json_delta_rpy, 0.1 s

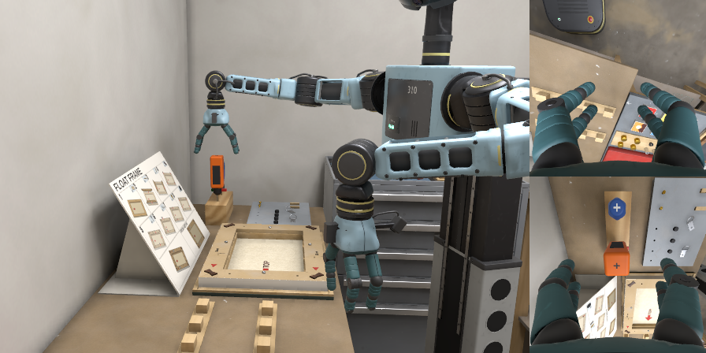R 478 -564 231, -1 -1 -100, -96 28 1, 112, tips 18 -66 131, 19 66 131, -19 66 131, -19 -66 131. L 391 336 137, 0 0 -100, 0 100 0, 59, tips 18 38 131, 19 -38 131, -19 -38 131, -19 38 131. Base. Camera 716 1031 503, -24 -95 -22, -97 24 1

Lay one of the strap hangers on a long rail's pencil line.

{"right": {"position": {"x": -12.4, "y": 2.4, "z": 0.4}, "rotation": {"roll": 0.5, "pitch": -0.1, "yaw": 0.0}, "grip": 0.90, "thumb": {"thumb_x": -0.1, "thumb_y": 12.0, "thumb_z": 0.0}, "index": {"index_x": 0.0, "index_y": -12.3, "index_z": 0.1}, "middle": {"middle_x": 0.0, "middle_y": -12.3, "middle_z": -0.1}, "ring": {"ring_x": 0.0, "ring_y": 12.3, "ring_z": -0.1}}}
